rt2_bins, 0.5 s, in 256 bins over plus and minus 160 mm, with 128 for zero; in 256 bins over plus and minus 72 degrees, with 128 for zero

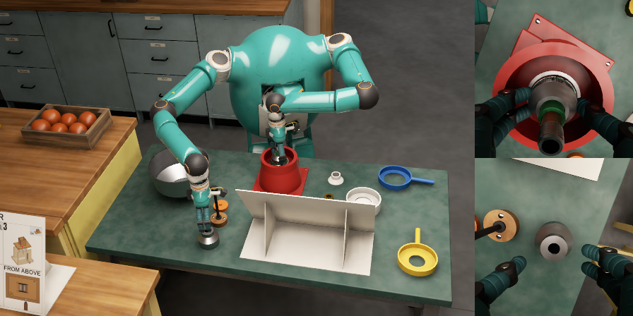R 600 -345 847, 0 0 -100, 100 -8 0, 64, tips 0 -41 145, 12 40 146, -12 40 146. L 336 -56 867, -2 0 -100, 100 9 -2, 47, tips 0 32 145, 12 -32 146, -12 -32 146. Base. Camera 1942 -259 2101, -80 3 -60, 10 99 -9

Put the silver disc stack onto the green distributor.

0 128 128 128 128 128 128 124 128 128 128 128 128 128 128 128 128 128 128 138 128 128 128 147 128 153 135 128 107 133 128 107 133 128 128 128
